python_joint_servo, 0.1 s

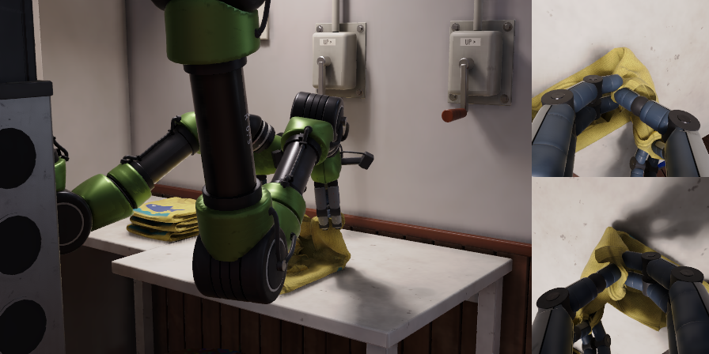R joints -17 6 117 10 -70 163, 564 -55 98, 25 5 -97, -81 -55 -23, 0, tips 0 -7 141, 12 9 144, -12 10 144. L joints -19 6 117 7 -69 166, 561 50 97, 25 -5 -97, 82 -51 24, 0, tips 0 3 139, 12 -6 144, -12 -7 144. Torso joints 551. Base. Camera -561 -830 431, 76 62 -18, 63 -77 -1
right.servo_j([-0.305, 0.110, 2.034, 0.167, -1.218, 2.846])
right.gripper.move(0.000)
right.move_thumb(0.000, -0.007, 0.141)
right.move_index(0.012, 0.009, 0.144)
right.move_middle(-0.012, 0.010, 0.144)
left.servo_j([-0.326, 0.101, 2.040, 0.127, -1.199, 2.905])
left.gripper.move(0.000)
left.move_thumb(0.000, 0.003, 0.139)
left.move_index(0.012, -0.006, 0.144)
left.move_middle(-0.012, -0.007, 0.144)
torso.move(0.551)
base.move(0.000, 0.000, 0.000)

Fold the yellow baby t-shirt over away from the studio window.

right.servo_j([-0.323, 0.026, 2.100, 0.158, -1.158, 2.824])
right.move_thumb(0.000, 0.017, 0.126)
right.move_index(0.012, -0.012, 0.133)
right.move_middle(-0.012, -0.011, 0.134)
left.servo_j([-0.350, 0.020, 2.099, 0.114, -1.138, 2.894])
left.move_thumb(0.000, -0.019, 0.125)
left.move_index(0.012, 0.014, 0.132)
left.move_middle(-0.012, 0.014, 0.132)
